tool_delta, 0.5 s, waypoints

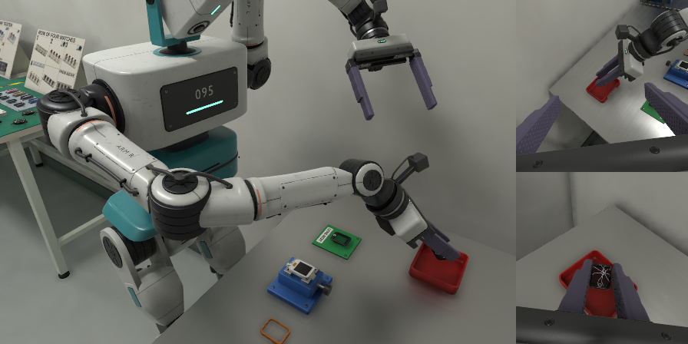R 374 492 529, 77 64 4, 5 0 -100, 31. L 302 277 720, 21 63 -75, -98 11 -18, 128. Base. Camera 556, 0 52 85, 100 -1 0

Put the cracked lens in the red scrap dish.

R487499509500500500490 L499500500500500500500 B499500500
